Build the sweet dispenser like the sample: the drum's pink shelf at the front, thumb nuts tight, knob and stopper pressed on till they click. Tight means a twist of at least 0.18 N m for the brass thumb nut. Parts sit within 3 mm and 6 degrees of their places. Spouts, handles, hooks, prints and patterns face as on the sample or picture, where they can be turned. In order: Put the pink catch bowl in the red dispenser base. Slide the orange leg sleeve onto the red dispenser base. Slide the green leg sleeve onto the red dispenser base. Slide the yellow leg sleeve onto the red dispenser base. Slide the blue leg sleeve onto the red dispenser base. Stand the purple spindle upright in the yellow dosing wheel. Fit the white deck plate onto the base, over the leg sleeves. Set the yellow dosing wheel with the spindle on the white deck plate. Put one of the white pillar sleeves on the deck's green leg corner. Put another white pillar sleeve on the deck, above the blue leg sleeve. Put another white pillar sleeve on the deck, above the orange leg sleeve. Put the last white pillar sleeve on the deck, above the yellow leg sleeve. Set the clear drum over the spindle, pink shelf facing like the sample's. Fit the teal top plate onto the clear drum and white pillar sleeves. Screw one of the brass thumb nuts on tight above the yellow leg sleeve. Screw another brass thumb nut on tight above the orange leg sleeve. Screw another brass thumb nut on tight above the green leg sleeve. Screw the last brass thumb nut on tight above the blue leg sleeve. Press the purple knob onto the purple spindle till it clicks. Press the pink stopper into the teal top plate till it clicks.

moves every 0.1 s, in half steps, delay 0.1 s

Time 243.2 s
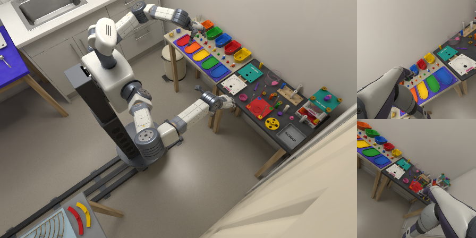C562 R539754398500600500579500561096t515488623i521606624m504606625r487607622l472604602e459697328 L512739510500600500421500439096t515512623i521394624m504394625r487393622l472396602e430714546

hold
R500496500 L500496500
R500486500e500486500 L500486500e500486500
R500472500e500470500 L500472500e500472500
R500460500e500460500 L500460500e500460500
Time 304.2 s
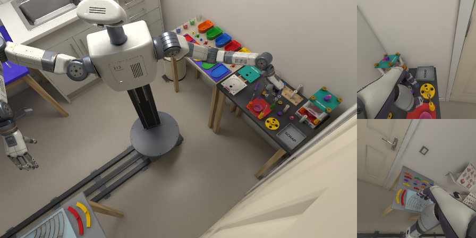C562 R330719328500600500530500405096t515488623i521606624m504606625r487607622l472604602e291662426 L618771426493596471412507547010t516471623i515436625m506457573r490460565l479461559e533751492

L531506542530508478500t500499500i500501500l501500500
L533506541530508478500t500503501i500497501l500500501
L533506541530508478500
L533506541530508478500
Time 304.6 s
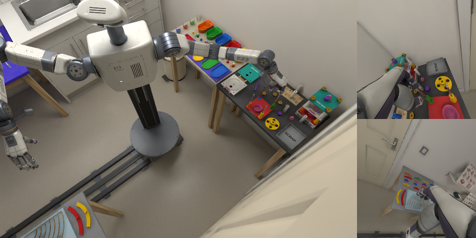C562 R330719328500600500530500405096t515488623i521606624m504606625r487607622l472604602e291662426 L626772436508599493416510554012t515472624i515434626m506457574r490460566l479461560e535746495

L533506541530508478500
L531508542530508478500
L531508542530508478500
L533506541530508478500
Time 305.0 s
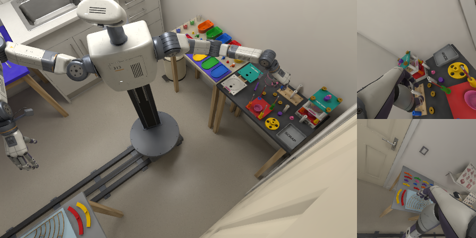C562 R330719328500600500530500405096t515488623i521606624m504606625r487607622l472604602e291662426 L633774446524596514422511561013t515473624i515433626m506457574r490460566l479461560e535743498

L533508541530510478500
L531510542530510478500
L532510544530508480500
L531510542530508478500
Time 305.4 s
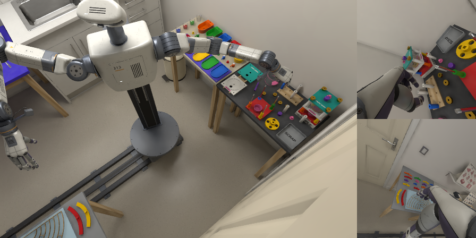C562 R330719328500600500530500405096t515488623i521606624m504606625r487607622l472604602e291662426 L641775455540586532428508569013t515473624i515433626m506457574r490460566l479461560e536741500

L531514542530508478500
L531522540530508478500
L528534538529508476500
L522554531527508477500
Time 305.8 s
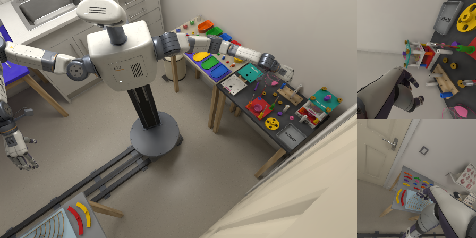C562 R330719328500600500530500405096t515488623i521606624m504606625r487607622l472604602e291662426 L648779465556569546433504574013t515473624i515433626m506457574r490460566l479461560e535741501

L513580519523508478500
L506594509519508479500
L500592502514506482500
L498574499511504487500
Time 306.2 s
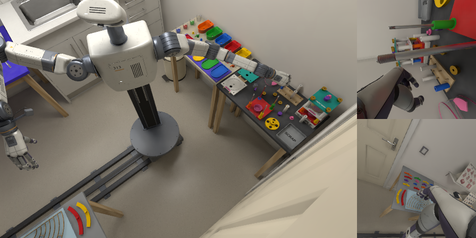C562 R330719328500600500530500405096t515488623i521606624m504606625r487607622l472604602e291662426 L651795468567553552438503578013t515473624i515433626m506457574r490460566l479461560e530753492

L496554499508504492500
L498528499
L498512500
hold
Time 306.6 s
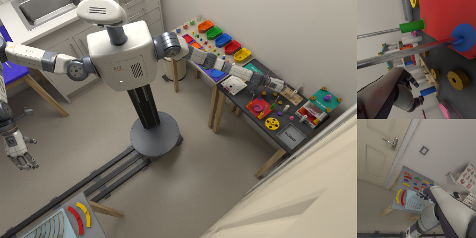C562 R330719328500600500530500405096t515488623i521606624m504606625r487607622l472604602e291662426 L650804467571547552439502580013t515473624i515433626m506457574r490460566l479461560e527759486

hold
hold
L510504506501500498500
L517508510
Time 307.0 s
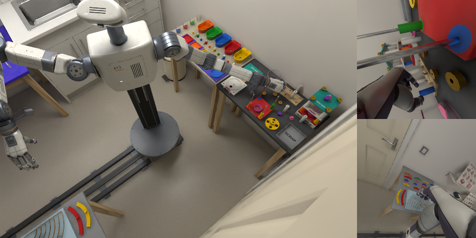C562 R330719328500600500530500405096t515488623i521606624m504606625r487607622l472604602e291662426 L651805468571547553439503579013t515473624i515433626m506457574r490460566l479461560e528759485

L519512512
L517512512
L513510511
L508506506t500495500i500506500
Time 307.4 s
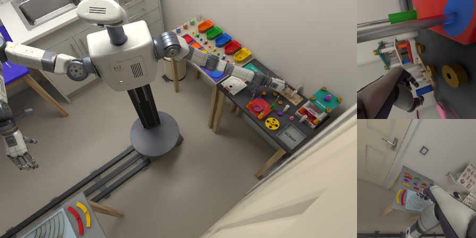C562 R330719328500600500530500405096t515488623i521606624m504606625r487607622l472604602e291662426 L655807471571546553439502579013t515473624i515433626m506457574r490460566l479461560e531758482

L505502503
Lt500495500i500506500
L500500502t500496500i501506500
Lt499501500i500503500
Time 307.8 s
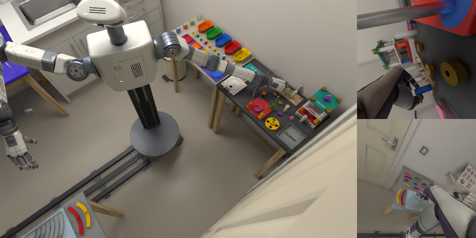C562 R330719328500600500530500405096t515488623i521606624m504606625r487607622l472604602e291662426 L656807471571546553439503580006t515468624i516439626m506457574r490460566l479461560e531757481

Lt500496499i501506498r500500499l500500499
Lt500491497i501509496m500500497r500500497l501500497
L500498500t501487496i501511496
L500480500i501510497m500500497r500500497l501499497
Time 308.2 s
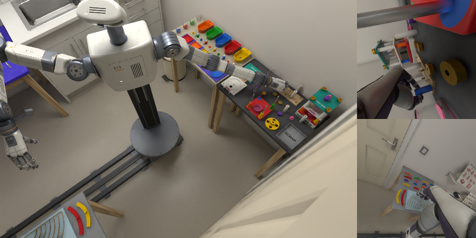C562 R330719328500600500530500405096t515488623i521606624m504606625r487607622l472604602e291662426 L655807471571547553439502579004t515468624i516441625m506456571r490460563l479461557e531757481

L500456500500502500500m500500497r500500497l501500497
L500432502500506500500i502511496m500500497r500500497
L499414502500512500500t501490497i502512496m500500497r500500497l500500498
L499402502500516500500
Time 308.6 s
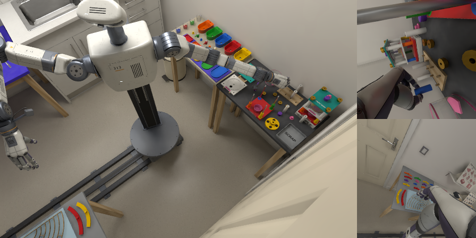C562 R330719328500600500530500405096t515488623i521606624m504606625r487607622l472604602e291662426 L656794472574546550443502582004t515467624i516441625m506456568r491460560l479461555e532749494

L496394501498518500500m500500497r500499497l500500498
L489396497498522500500
L475406490500528500500i502511496m500500497l500499498
L454434483502534500500e485416564
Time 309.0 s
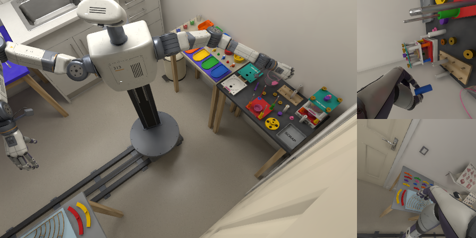C562 R330719328500600500530500405096t515488623i521606624m504606625r487607622l472604602e291662426 L652770469582546533461503592004t515467624i516441625m507456565r491459557l479460552e534728512

L443464479500534500500m500499498r499499499e476436553
L451486484500528502500e478462536
L466498488500520502500m500499498r499499499l500499499e483486521
L473502490500514500500e481502515
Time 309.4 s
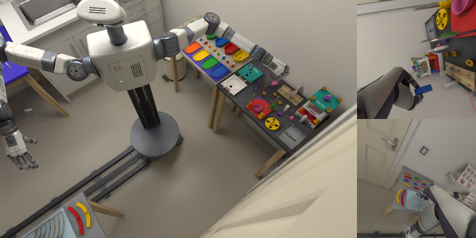C562 R330719328500600500530500405096t515488623i521606624m504606625r487607622l472604602e291662426 L643767465586547518478502598004t515467624i516441625m507455563r490458557l478459552e530719520

L473504492500514500500e481508513
L471502491500514500500r500498499e481508513
L468500489500516500500e481508513
L468500489500518500500e476522510
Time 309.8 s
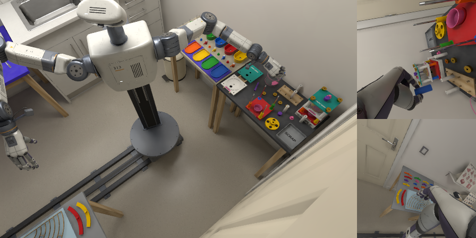C562 R330719328500600500530500405096t515488623i521606624m504606625r487607622l472604602e291662426 L636767463588547509488502599005t515467624i516441625m507455562r490457556l478458551e525721523

L467498485500518500500e467544506
L465500484500518500500
L456500482500522500500e455572493
L442500475500530500500e451576487
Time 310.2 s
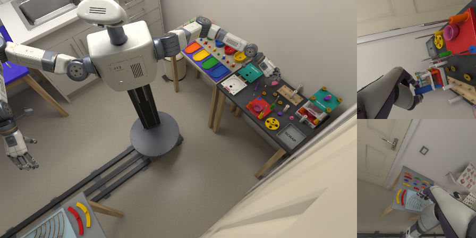C562 R330719328500600500530500405096t515488623i521606624m504606625r487607622l472604602e291662426 L628767459588547496503502600005t515467624i516441625m507455562r490457556l478458551e517732523

L437502472500534500500
L444500475500532500500
L456498480500524500500
L472500488500516500500
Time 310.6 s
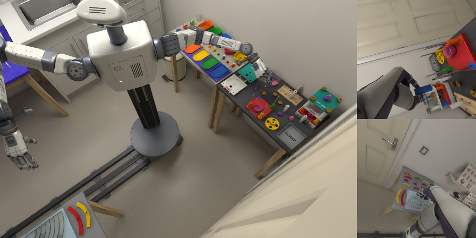C562 R330719328500600500530500405096t515488623i521606624m504606625r487607622l472604602e291662426 L616767453586546477525502597005t515467624i516441625m507455562r490457556l478458551e510742522

L486502493
L495502497500504500500t502489497
hold
hold
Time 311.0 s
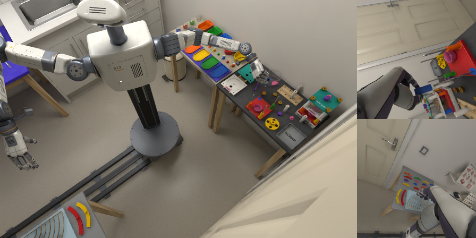C562 R330719328500600500530500405096t515488623i521606624m504606625r487607622l472604602e291662426 L614767452584546473529502596005t516468624i516441625m507455562r490457556l478458551e509743522

hold
L500500500500500502500
L500502500
L500506500500500502500e499508494
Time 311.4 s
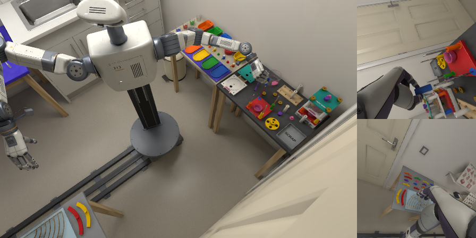C562 R330719328500600500530500405096t515488623i521606624m504606625r487607622l472604602e291662426 L614767452584547473529502596005t516468624i516441625m507455562r490457556l478458551e509742522

L500510500e497518488
L500510500e496516491
L500510500e499510494
L500510500e499506496
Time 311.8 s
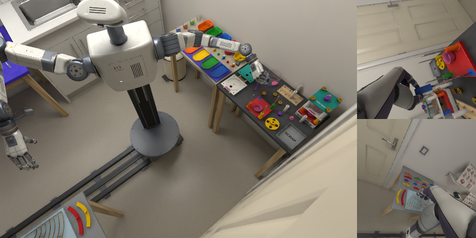C562 R330719328500600500530500405096t515488623i521606624m504606625r487607622l472604602e291662426 L614769452584548473529502596005t516468624i516441625m507455562r490457556l478458551e508745520

L500512500e499506496
L500500500
hold
hold
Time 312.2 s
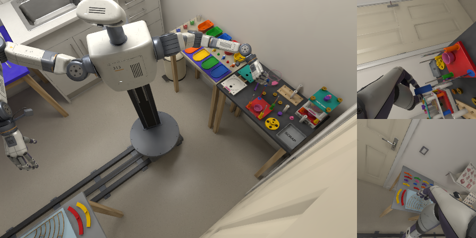C562 R330719328500600500530500405096t515488623i521606624m504606625r487607622l472604602e291662426 L614769452584548473529502596005t516468624i516441625m507455562r490457556l478458551e508746520

hold
hold
hold
hold
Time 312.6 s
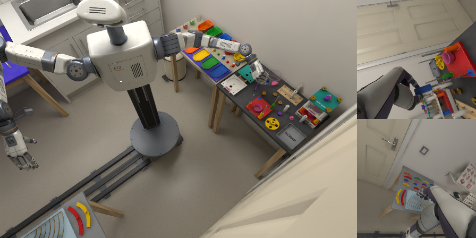C562 R330719328500600500530500405096t515488623i521606624m504606625r487607622l472604602e291662426 L614769452584548473529502596005t516468624i516441625m507455562r490457556l478458551e509746520

L500498502502500501500
L500496502
L500494500
L500494500500498498500
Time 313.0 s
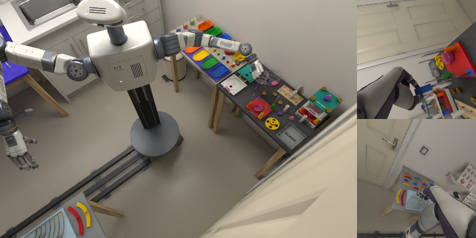C562 R330719328500600500530500405096t515488623i521606624m504606625r487607622l472604602e291662426 L614769452584548474529502596005t516468624i516441625m507455562r490457556l478458551e509745521

hold
L500500500500500500500
hold
hold
hold
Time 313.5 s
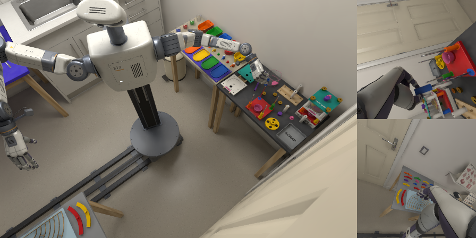C562 R330719328500600500530500405096t515488623i521606624m504606625r487607622l472604602e291662426 L614768452584548474528502596005t516468624i516441625m507455562r490457556l478458551e509745521

L501498498
L501498496502500500500
L501502498
L500506500
L500508500
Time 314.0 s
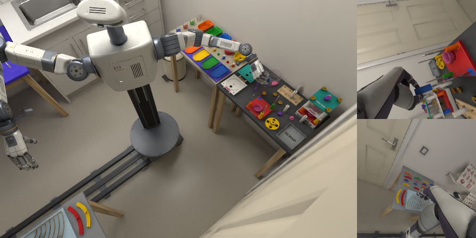C562 R330719328500600500530500405096t515488623i521606624m504606625r487607622l472604602e291662426 L614769452584548475528501596005t516468624i516441625m507455562r490457556l478458551e509744521

L500508500
L500508500
L500508500
L500506500
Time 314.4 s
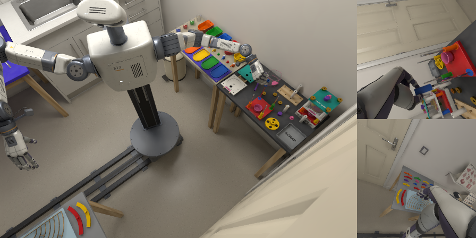C562 R330719328500600500530500405096t515488623i521606624m504606625r487607622l472604602e291662426 L614770452584548475528501596005t516468624i516441625m507455562r490457556l478458551e509745520

hold
hold
hold
L500508500t500490497
L500524500
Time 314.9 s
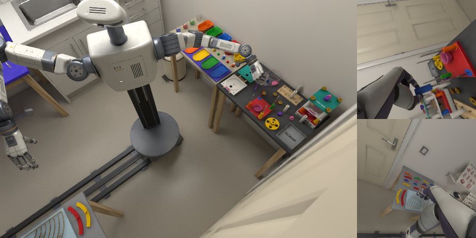C562 R330719328500600500530500405096t515488623i521606624m504606625r487607622l472604602e291662426 L614771452584548475528501596005t516468624i516441625m507455562r490457556l478458551e509746520

L500542500
L498558500
L500570502
L502570501
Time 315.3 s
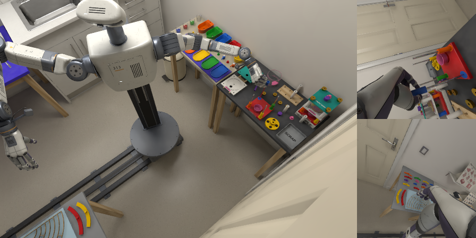C562 R330719328500600500530500405096t515488623i521606624m504606625r487607622l472604602e291662426 L614780452584548475528501596005t514468624i516441625m507455562r490457556l478458551e507752515

L500566500
L500564500
L500562500
L500560500500500500500
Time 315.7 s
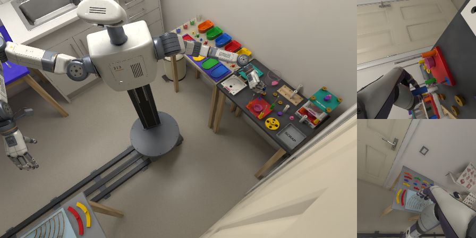C562 R330719328500600500530500405096t515488623i521606624m504606625r487607622l472604602e291662426 L614797452584548475528501596005t514468624i516441625m507455562r490457556l478458551e506759508

L500548500
L500534500
L500520500t501495499i501506499
L500510500t499500500i500501500
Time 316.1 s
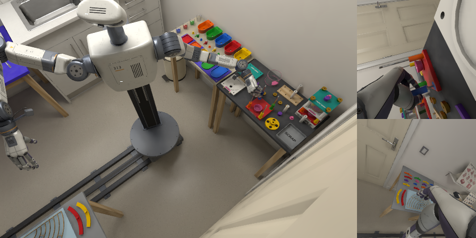C562 R330719328500600500530500405096t515488623i521606624m504606625r487607622l472604602e291662426 L614804452584548474529501596005t514468624i516441625m507455562r490457556l478458551e505763504

L500504500t500502500i500498500
Lt500504500i499496500
Lt500504500
Li499496500m500500501r500501501l500500501
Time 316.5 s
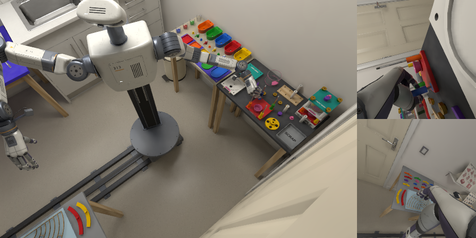C562 R330719328500600500530500405096t515488623i521606624m504606625r487607622l472604602e291662426 L614805452584548475528501596011t514472624i515437626m507455562r490457556l478458551e505763504

L500500500t501501500i500497500m500501505r500502504l500501504
Li500497500m500501504l500501503
L500490500m500501507r500502506l501502505
L500470500m500500503r500500504l500500503
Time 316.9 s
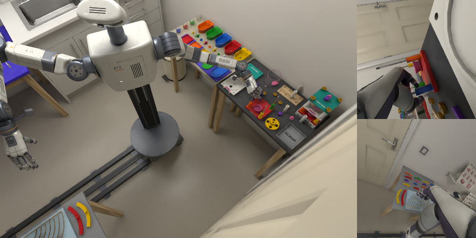C562 R330719328500600500530500405096t515488623i521606624m504606625r487607622l472604602e291662426 L614804452584548475528501596013t515473624i515433626m507456567r490459560l478460555e505762504

L500444500m500500502r500500504l500500503
L500422500m500500502r500500502l500500502
L500406500m500499503r500500502e505458546
L500396500m500500502r500500502l501500501e510450549
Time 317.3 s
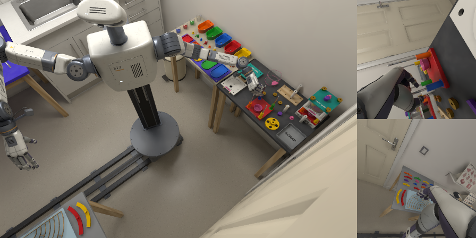C562 R330719328500600500530500405096t515488623i521606624m504606625r487607622l472604602e291662426 L614789452584548475528501596013t515473624i515433626m507456571r490459564l478460558e506756512

L500402502499496504500i500501499m499501503l501500501e514444546
L501420504501488512500m499500502r500501501
L501448506499482521500i500501500m500500502l500501501e514452532
L501480512494478526500e507484511
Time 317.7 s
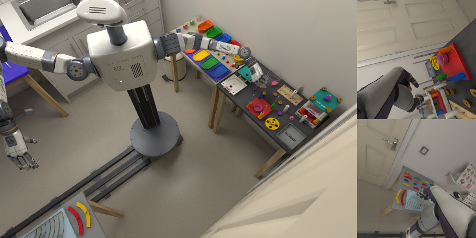C562 R330719328500600500530500405096t515488623i521606624m504606625r487607622l472604602e291662426 L614772453581555481521503598013t515473624i516434625m506456574r490460566l479461559e509744521

L503500520492476527500e501494504
L504506524491474529500e500502498
L504506524491474529500e500508494
L502508524490476527500
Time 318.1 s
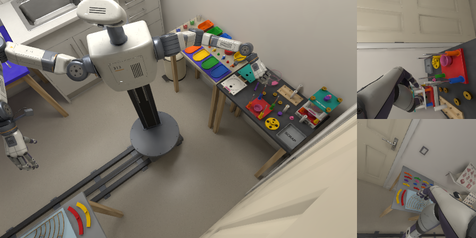C562 R330719328500600500530500405096t515488623i521606624m504606625r487607622l472604602e291662426 L614773458570571491501511599012t515473624i515434625m507456574r490460566l478461560e510744520

L502508524490476527500
L502508524493476529500
L504508524493476529500e508504492
L504506524490476527500e509512485
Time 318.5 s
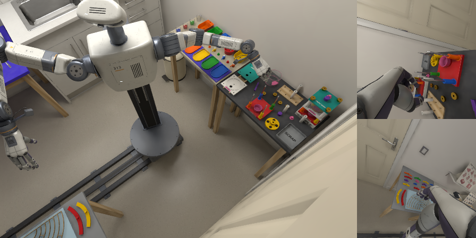C562 R330719328500600500530500405096t515488623i521606624m504606625r487607622l472604602e291662426 L614775463555584498480515597012t515473624i515434625m507456574r490460566l478461560e512743520

L504508524490476527500e511500493
L504506524493476529500
L504508524493476529500
L504508524492476527500
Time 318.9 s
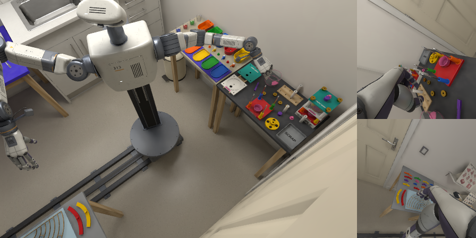C562 R330719328500600500530500405096t515488623i521606624m504606625r487607622l472604602e291662426 L615777469536593500459515590012t515473624i515434625m507456574r490460566l478461560e514742519

L504508526490476527500
L504510526490476527500
L504514524490476527500
L503520522490476527500
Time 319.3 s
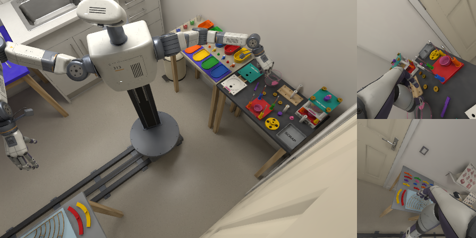C562 R330719328500600500530500405096t515488623i521606624m504606625r487607622l472604602e291662426 L615779474516599498441511580012t515473624i515434625m507456574r490460566l478461560e517740519

L505526521488474526500
L504532517487476524500
L504542516483476523500
L503552512481474521500
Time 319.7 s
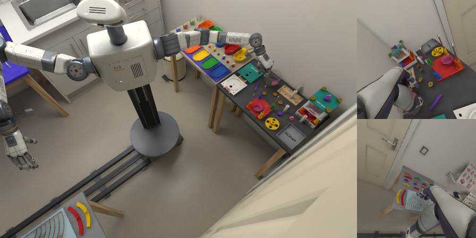C562 R330719328500600500530500405096t515488623i521606624m504606625r487607622l472604602e291662426 L615785477500600491428506569012t515473624i515434625m507456574r490460566l478461560e520741516

L502562510480474519500
L501572506479474516500
L501568504481476513500
L500560502483480513500
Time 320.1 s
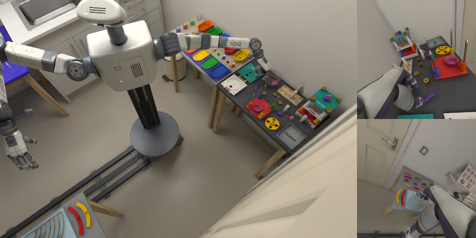C562 R330719328500600500530500405096t515488623i521606624m504606625r487607622l472604602e291662426 L615799478489596474415505552012t515473624i515434625m507456574r490460566l478461560e520747510

L500544502485486508500
L500530502491490504500
L500516502497494503500
L500506500
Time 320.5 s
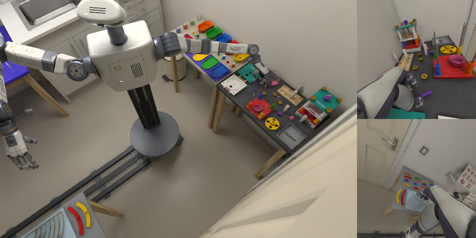C562 R330719328500600500530500405096t515488623i521606624m504606625r487607622l472604602e291662426 L615808478487592464410504543012t515473624i515434625m507456574r490460566l478461560e521750507

hold
hold
L499512496500500502500
L498526492501502504500
